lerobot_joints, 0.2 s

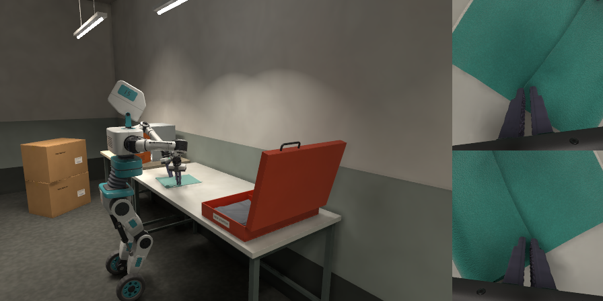R joints 92 42 -113 118 -107 57 29, 410 -113 821, 15 20 -97, 79 -62 0, 9. L joints 102 36 -126 113 -98 46 25, 433 112 821, 14 -20 -97, -80 -60 1, 10. Torso joints 353. Base. Camera -467 -2170 1512, 53 83 -19, 84 -54 1
{"right_j1.pos": 91.7, "right_j2.pos": 42.0, "right_j3.pos": -113.2, "right_j4.pos": 118.3, "right_j5.pos": -106.9, "right_j6.pos": 57.0, "right_j7.pos": 29.1, "right_grip.pos": 7, "left_j1.pos": 102.5, "left_j2.pos": 35.6, "left_j3.pos": -125.9, "left_j4.pos": 112.7, "left_j5.pos": -97.6, "left_j6.pos": 46.4, "left_j7.pos": 25.0, "left_grip.pos": 8, "t1.pos": 353.1, "forward.pos": 0.0, "left.pos": 0.0, "turn_left.pos": 0.0}

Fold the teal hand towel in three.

{"right_j1.pos": 91.6, "right_j2.pos": 42.0, "right_j3.pos": -113.5, "right_j4.pos": 118.0, "right_j5.pos": -107.0, "right_j6.pos": 57.2, "right_j7.pos": 28.9, "right_grip.pos": 7, "left_j1.pos": 102.4, "left_j2.pos": 35.5, "left_j3.pos": -126.1, "left_j4.pos": 112.4, "left_j5.pos": -97.6, "left_j6.pos": 46.7, "left_j7.pos": 24.9, "left_grip.pos": 8, "t1.pos": 353.2, "forward.pos": -0.1, "left.pos": 0.0, "turn_left.pos": 0.0}
